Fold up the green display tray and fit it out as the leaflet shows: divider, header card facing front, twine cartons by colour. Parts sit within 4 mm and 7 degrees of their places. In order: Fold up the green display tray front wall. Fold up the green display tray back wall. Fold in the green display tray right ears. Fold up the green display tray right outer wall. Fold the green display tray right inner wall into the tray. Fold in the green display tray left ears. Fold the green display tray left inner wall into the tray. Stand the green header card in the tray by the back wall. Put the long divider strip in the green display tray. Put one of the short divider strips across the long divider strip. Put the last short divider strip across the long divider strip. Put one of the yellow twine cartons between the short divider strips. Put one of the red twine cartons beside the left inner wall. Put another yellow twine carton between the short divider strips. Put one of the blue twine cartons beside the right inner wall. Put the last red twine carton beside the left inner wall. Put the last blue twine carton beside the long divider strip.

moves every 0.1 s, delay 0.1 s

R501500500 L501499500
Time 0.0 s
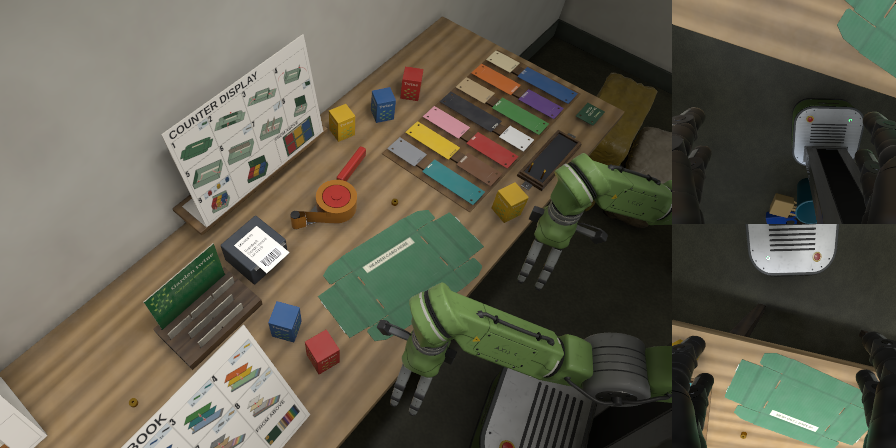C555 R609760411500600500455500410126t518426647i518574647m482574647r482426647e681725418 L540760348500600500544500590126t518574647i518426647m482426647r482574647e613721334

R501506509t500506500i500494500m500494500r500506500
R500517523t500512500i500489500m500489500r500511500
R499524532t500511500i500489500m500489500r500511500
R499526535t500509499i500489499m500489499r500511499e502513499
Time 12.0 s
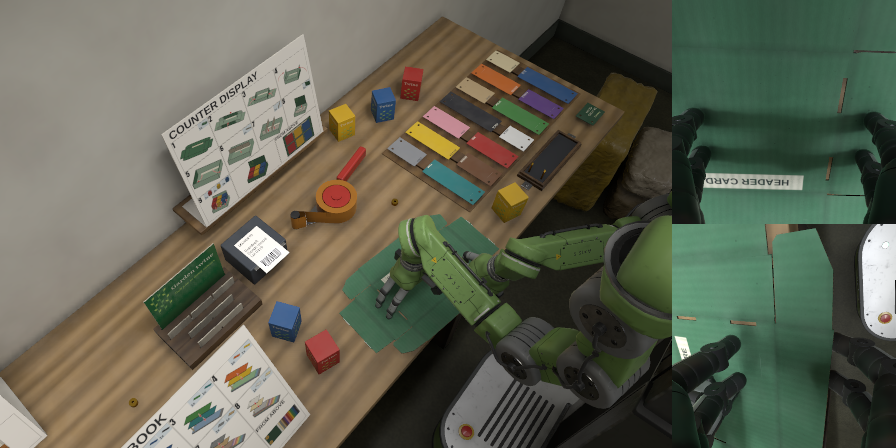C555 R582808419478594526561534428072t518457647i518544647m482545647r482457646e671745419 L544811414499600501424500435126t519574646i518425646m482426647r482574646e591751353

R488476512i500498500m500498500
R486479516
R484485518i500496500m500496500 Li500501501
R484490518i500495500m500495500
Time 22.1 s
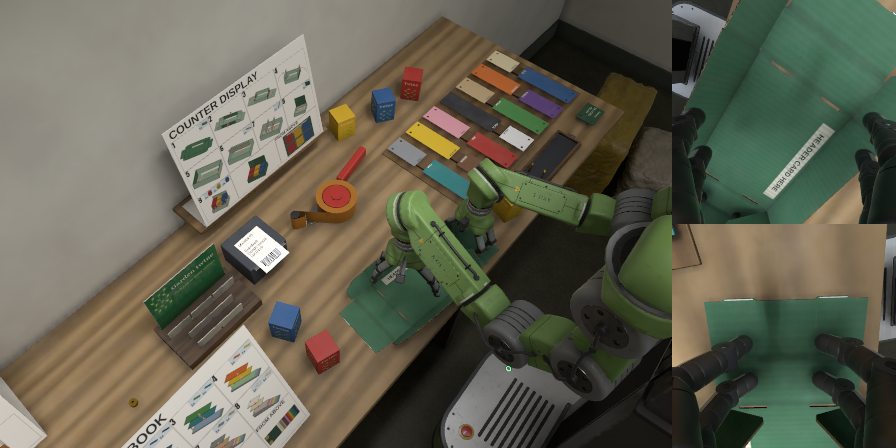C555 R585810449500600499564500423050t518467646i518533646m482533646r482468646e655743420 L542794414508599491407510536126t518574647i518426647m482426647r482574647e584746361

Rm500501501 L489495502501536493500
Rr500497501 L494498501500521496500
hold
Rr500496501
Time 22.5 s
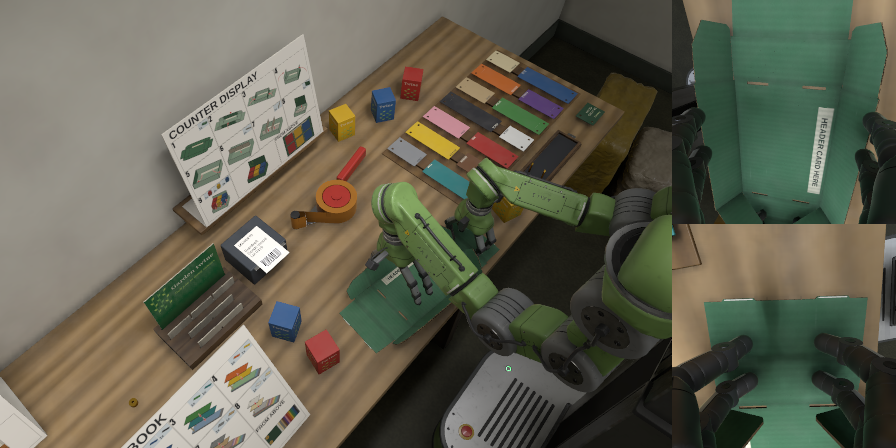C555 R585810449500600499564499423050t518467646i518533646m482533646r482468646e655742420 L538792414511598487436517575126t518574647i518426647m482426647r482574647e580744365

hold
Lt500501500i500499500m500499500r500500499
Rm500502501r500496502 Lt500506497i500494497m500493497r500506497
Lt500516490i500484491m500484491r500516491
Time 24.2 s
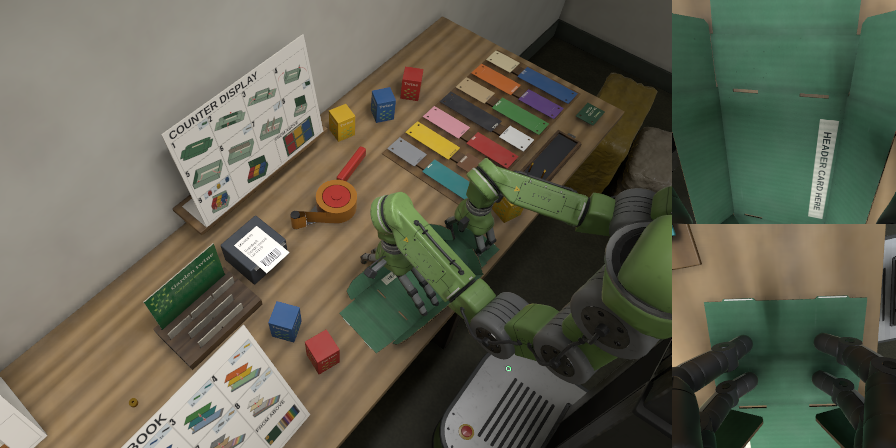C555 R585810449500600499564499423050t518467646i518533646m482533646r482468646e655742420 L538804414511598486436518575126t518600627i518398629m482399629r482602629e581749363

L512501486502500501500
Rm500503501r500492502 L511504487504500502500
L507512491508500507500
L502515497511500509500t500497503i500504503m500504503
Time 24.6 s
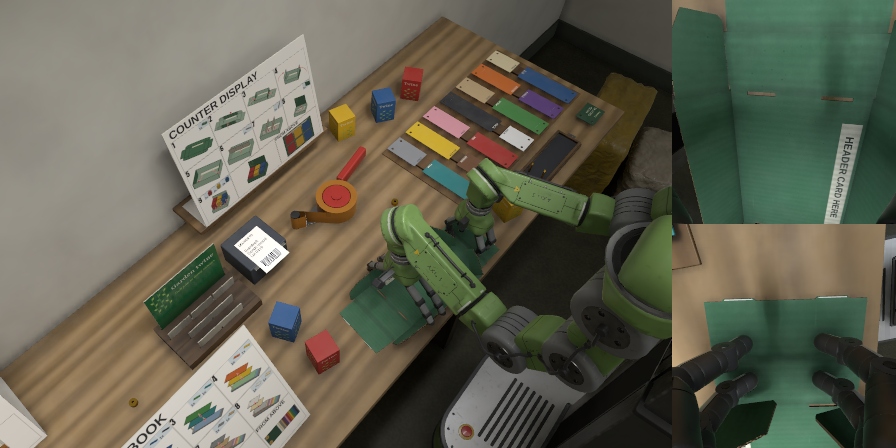C555 R585810449500600499564499423050t518467646i518533646m482533646r482468646e655742420 L542804409509599490436513576126t518600627i518398629m482399629r482603628e586751358

L497509503507501506500r500495504
R501506498499500502500 L493501508t500495504i500507505m500507505r500492506
R497497494494500507500i500501502r500492502 L494499507500500501500
R492490491491500511500r500493501 Lr500495504
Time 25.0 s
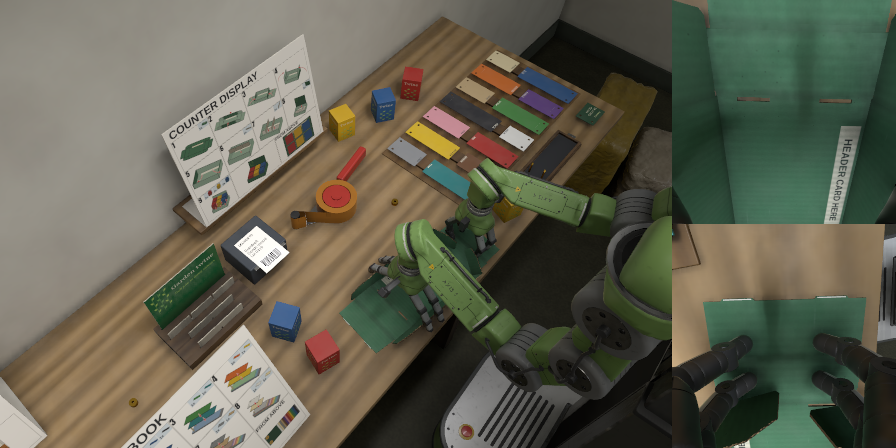C555 R585810449498600498564500423048t518467646i518531647m482534647r482465648e657743420 L541808411500600500436500577126t518597631i518402631m482402631r482599631e590754353

R490490491491500512500m500499499r500501499 L500499500t500496503i500507505m500508505r500494504
R492495492494500509500i500500499m500498499r500505498 L501497499
R494500493r500506498 L501496499t500497502r500495503
R495500494499500502500m500499500 L501495499t500497502i500506504m500506504r500495503
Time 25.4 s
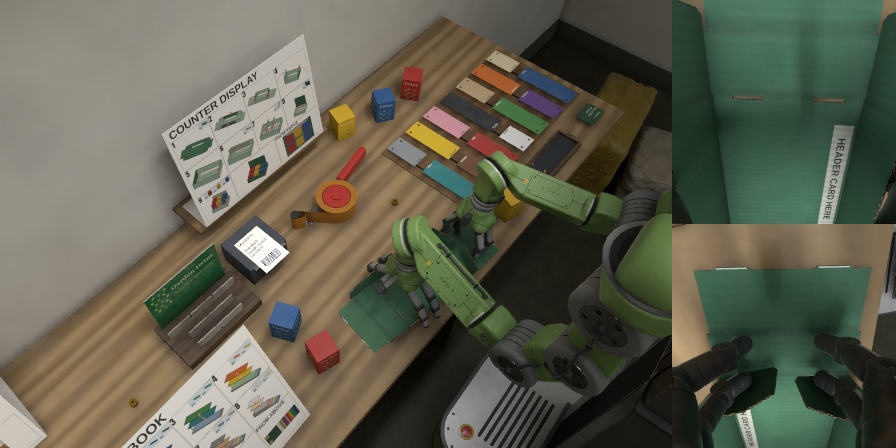C555 R580808445484598487564500423050t518467646i518533648m482534647r482464647e659743419 L540807411500600500436500577126t518593634i518407635m482407635r482594635e590754353

R497500496i500500499 L500495500t500497502i500505503m500505503r500495503
R498500498r500501500 L500496500t500495503i500507503m500507503r500493503
L501496500t500493505i500509504m500509504r500490504
Lt500493504i500510504m500509504r500490504
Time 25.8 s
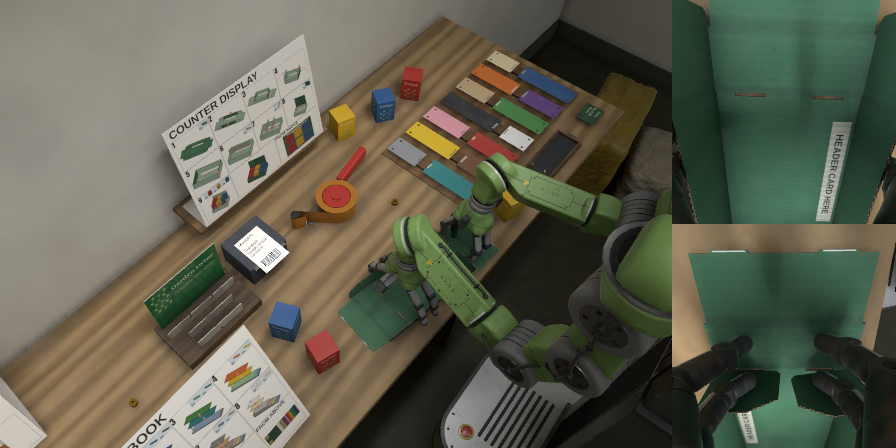C555 R579808444484598486564500423050t518467646i518533647m482533647r482466646e659744419 L540805411500600500436500577126t518589636i518412638m482412638r482589637e590753353

L501497499t500494504i500508504m500508504r500491504
Lt500495503i500508504m500508504r500492504
R500500499 Lt500496503i500507503m500507504r500493504
Lt500496503i500506503m500507504r500493504
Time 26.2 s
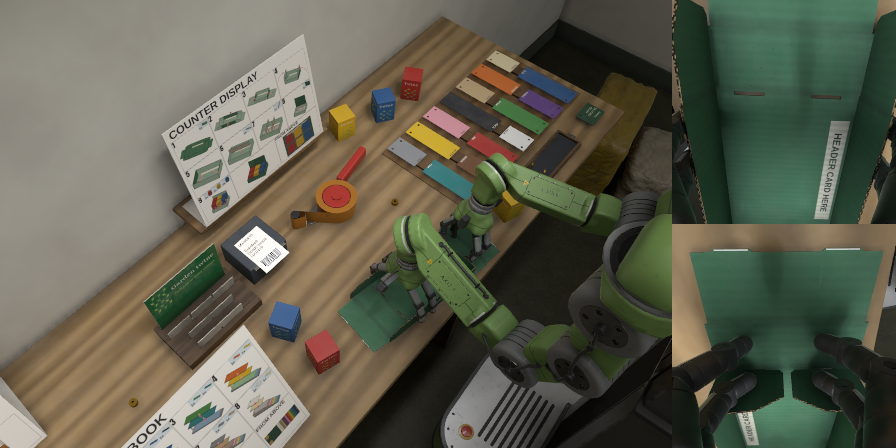C555 R579808444484598486564500423050t518467646i518533647m482533647r482467646e659744419 L540804411500600500436500576126t518581641i518421642m482421642r482580641e590753353

R500500499 L501499500t500489506i500513506m500513506r500486507
L501499500
R500499499 Lt500490504
Rr500501501 Lt500491503
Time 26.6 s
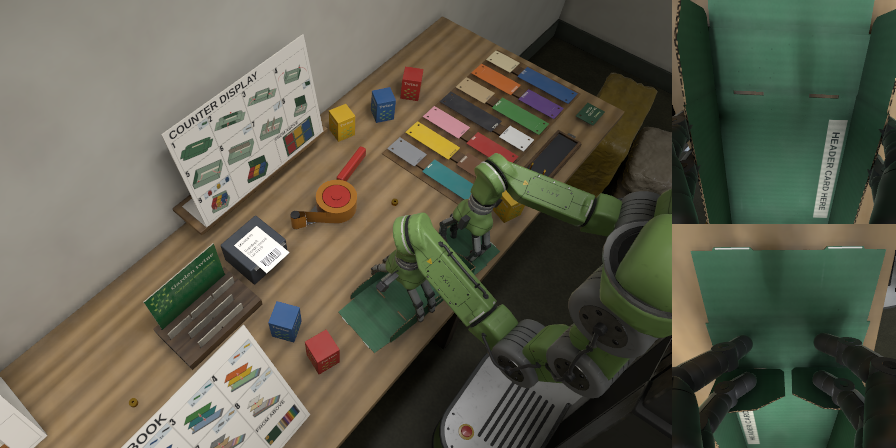C555 R579808444484598486564500423050t518467646i518533647m482533647r482467646e659744419 L540804411500600500436500576126t518579644i518423644m482422643r482579643e590753353

Rm500499500 Lt500492503
hold
hold
R492500511500497500500 L496499508500497500500
R484499524500494500500 L491499516500494500500
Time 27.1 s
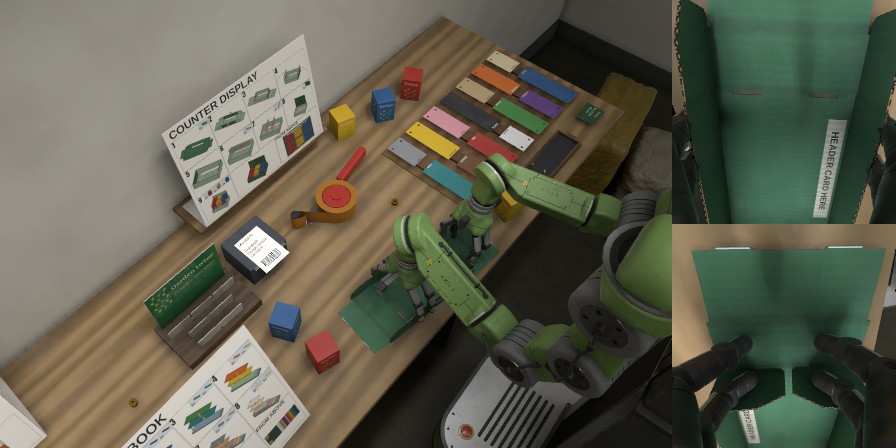C555 R578808445484598486565500424050t518467646i518533647m482533647r482467647e657744420 L540804412500600500434500575126t519579643i518423644m482422644r482579643e589753354

R480499530500493500500 L489499522500493500500
R479500530500493500500 L489500522500493500500
R480499529500493500500r500500499 L489499521500493500500
R483498528501494500500 L491498519501493500500
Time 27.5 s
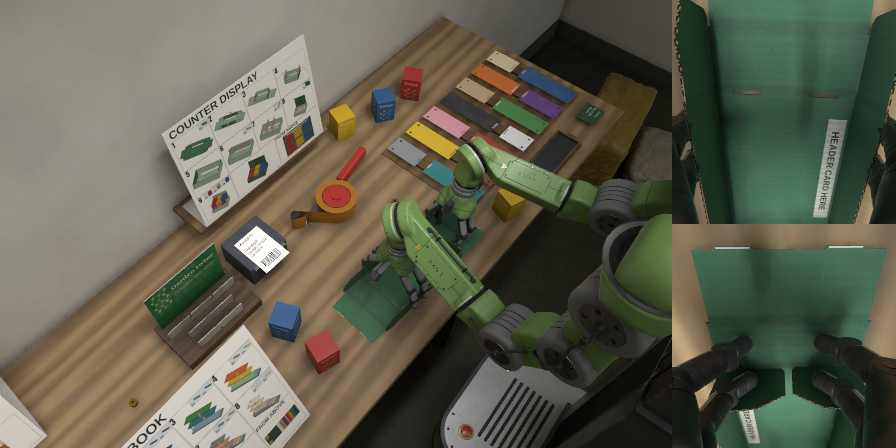C555 R569808458486598484573499432050t518467646i518533647m482533647r482467647e644742428 L535804421501600500427501568126t519579643i518423644m482422644r482579643e583750362

R496498522502497499500 L495498511
R512496518503500498500
R523490519504501497500 L500497499502500500500
R526482525 L500493498503500498500
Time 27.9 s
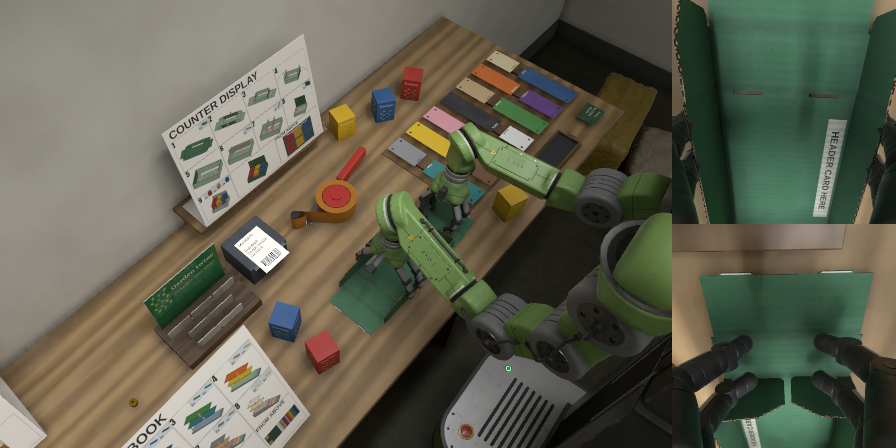C555 R570807466488598486574499433050t518467646i518533647m482533647r482467646e641740431 L533804424501600500425500566126t519579643i518423644m482422644r482579643e581749364

R527471528498500502500 L498490496506500495500i500514505m500514505r500488504
R527464529494500506500 L496488495508500493500
R525468527492500507500 L495487495508500493500
R522480524492500506500 L496488495507500493500
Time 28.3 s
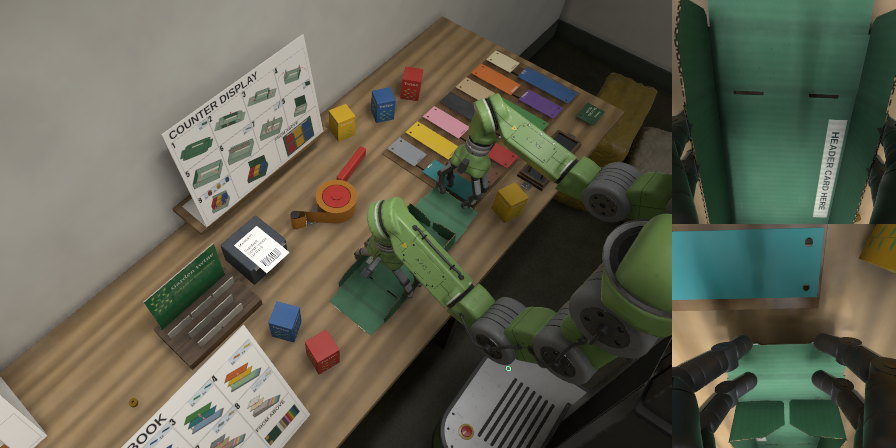C555 R582793479482596481574501433050t518467646i518533647m482533647r482467646e646737435 L532799423509599511424500566126t518579643i518423644m482422644r482578643e580749362

R516508517 L498493496
R508532508
R498531496
R490514487
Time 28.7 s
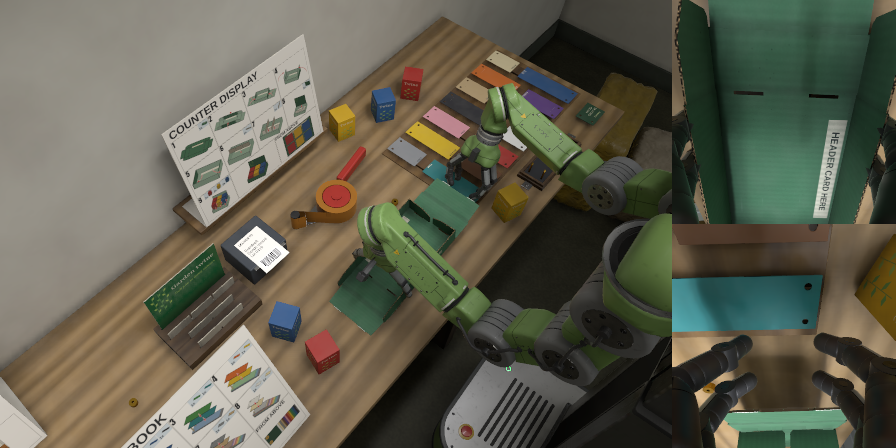C555 R585801483480595476574499433050t518467646i518533647m482533647r482467646e647739437 L531797422513598514424500566126t518579643i518423644m482422644r482578643e579749361

R489493486 L501500500
R492481489 L502501500499500501500
R493478491501500500500 L502503500498500502500
R492481490501500499500 L503504501497500503500
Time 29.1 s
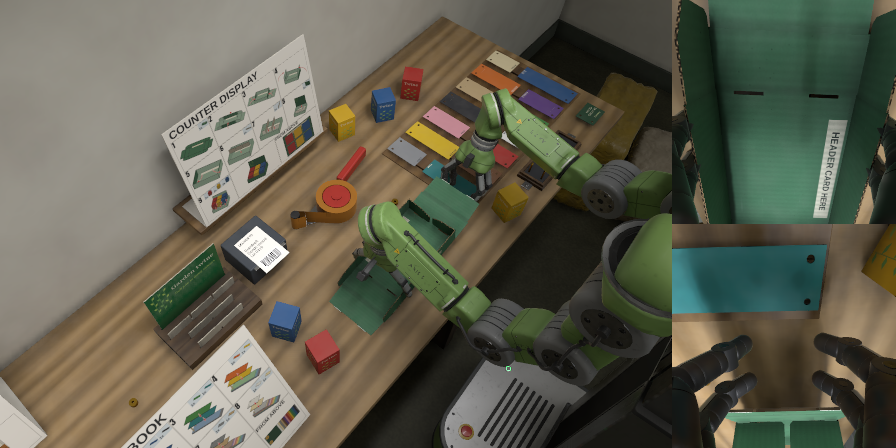C555 R582797479479595477574500433050t518467646i518533647m482533647r482467646e646738436 L531798422512598513424500565126t519579643i518423644m482422644r482578643e579749361

R489485487501500499500m500501500 L503505503496500504500
R486489484501500498500r500500501 L503506503496500505500
R483494480502500498500 L503506502496500504500
R481498477e494498495 L503506501495500504500
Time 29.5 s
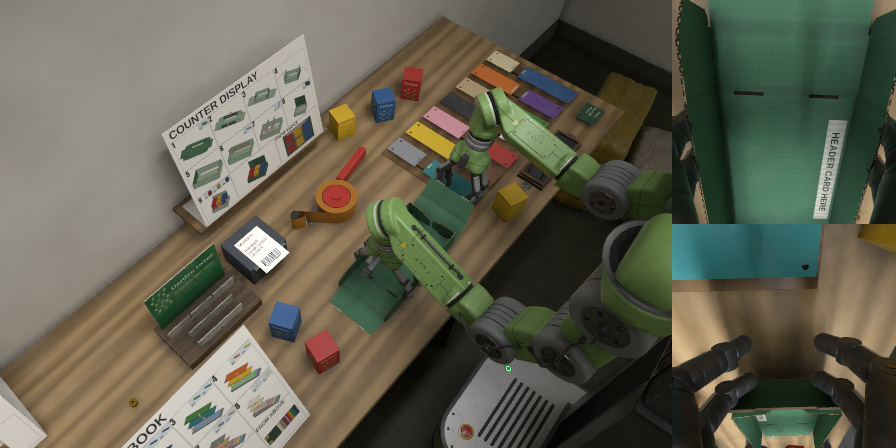C555 R575791472482596480574500433050t518467646i518533647m482533647r482467647e644737434 L532801424506600507424500565126t518579643i518423644m482422644r482578643e580749363

R480501475502500499500e493498495 L503506501496500504500
R479502475502500498500 L503505501497500504500
R479502475502500498500 L502504501497500503500
R481502477503500498500r500500499 L502502501498500502500
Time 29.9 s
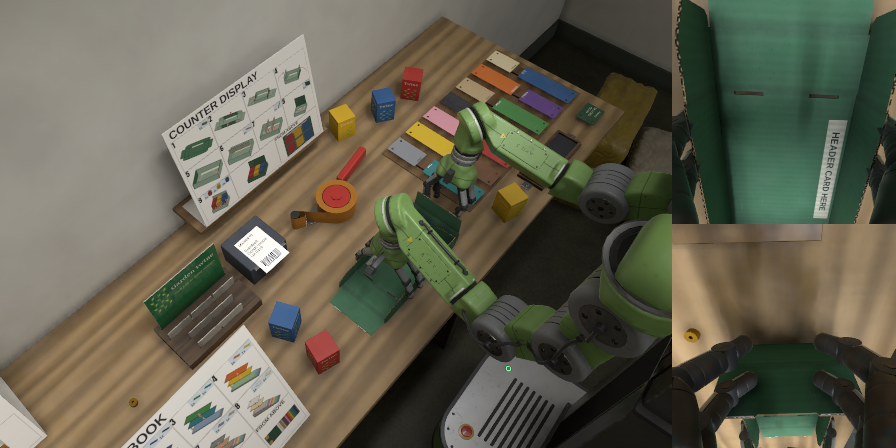C555 R568792463484597482574500433050t518467646i518533647m482534647r482467647e642736432 L533803424501600502424500565126t518579643i518423644m482422644r482578643e581749364

R483504480504500497500m500499500 L501501500t500493503i500515505m500515506r500489505
R484505481505500496500
R484505481505500496500
R486505482505500496500
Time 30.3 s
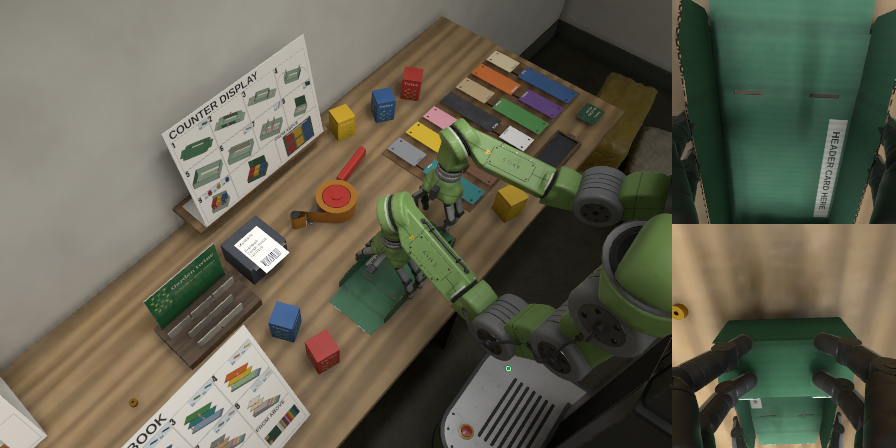C555 R560794455490599488574500433050t518467646i518533647m482533647r482467646e637736430 L533804424500600500424500565126t519580643i518424644m482423644r482580643e581749364

R489506486
R492506490
R497509495500500500500
R500513498
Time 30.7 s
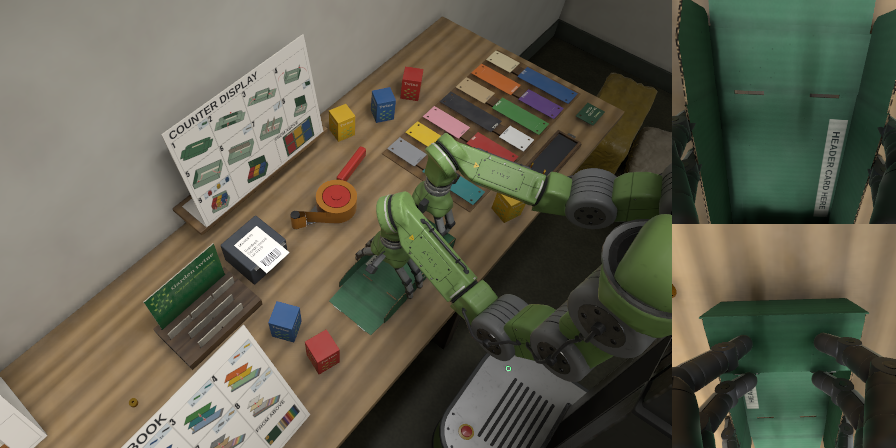C555 R556796450493599492574500433050t518467646i518533646m482533647r482467646e633736428 L533804424500600500424500565126t519580643i518424644m482423644r482580643e581749364

R500517498
R498519496
R498519497501500500500t500500501i500501501
R500518498502500499500
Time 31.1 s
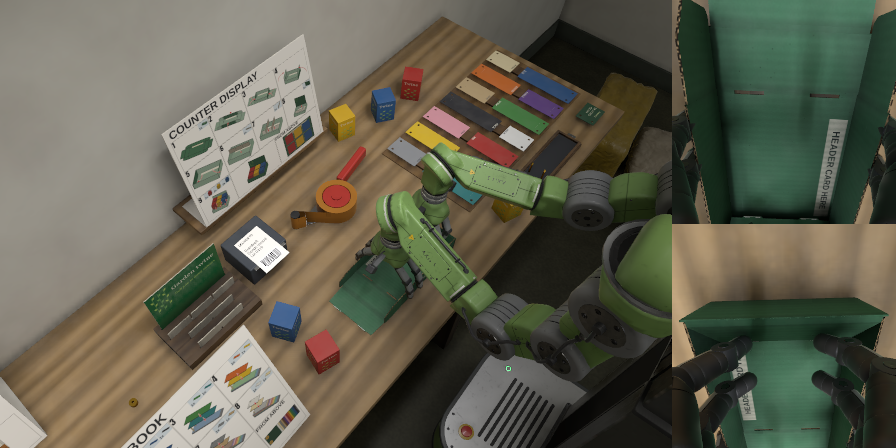C555 R555803449494599492574499433050t518467646i518532646m482533647r482467646e632738428 L533804424501600500424500565126t518580643i518424644m482423644r482580643e581749364

R502514501503500498500
R504510502505500497500t500501500
R505505504507500495500
R507502506508500493500
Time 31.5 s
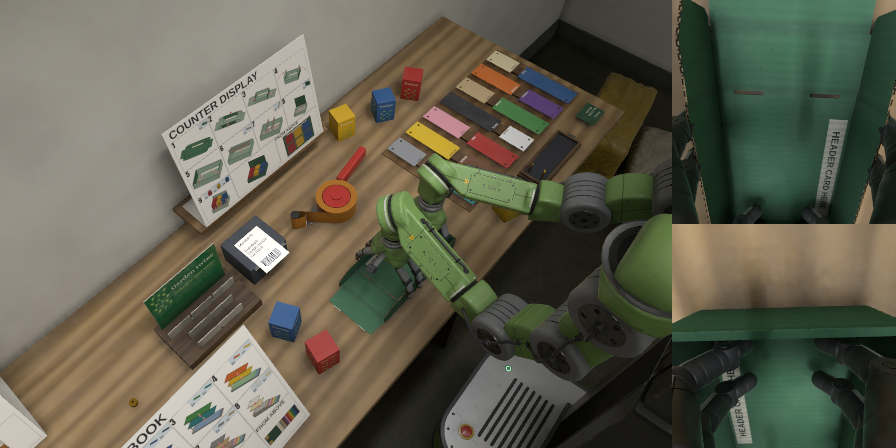C555 R555808449498600497574500433050t518467647i518533647m482533647r482467646e630739428 L533804424500600500424500565126t518580643i518424644m482423644r482580643e581749364

R509501509507500494500
R511501510505500495500
R510502509
R508503506
